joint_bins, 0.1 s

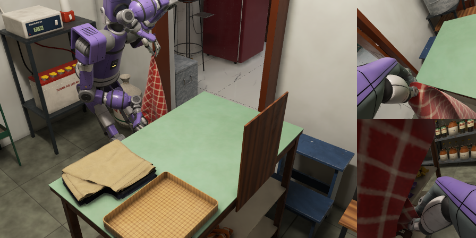R joints 13 3 -43 94 -73 -74 156, 370 -67 615, 75 13 -65, 20 -98 4, 0, tips 16 39 125, 22 51 126, 6 49 127, -13 47 121. L joints 162 4 -92 105 109 -112 144, 385 -34 1094, -1 0 -100, -65 -76 0, 0, tips 17 -67 116, 21 -76 125, 4 -74 124, -13 -73 121. Torso joints 350. Base. Camera 1589 -1187 1766, -56 63 -54, 76 65 -2

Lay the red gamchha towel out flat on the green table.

128 128 128 128 128 128 128 1 128 128 128 128 128 128 128 128 128 128 128 128 128 128 128 128 128 128 128 0 128 128 128 128 128 128 128 128 128 128 128 128 128 128 128 128
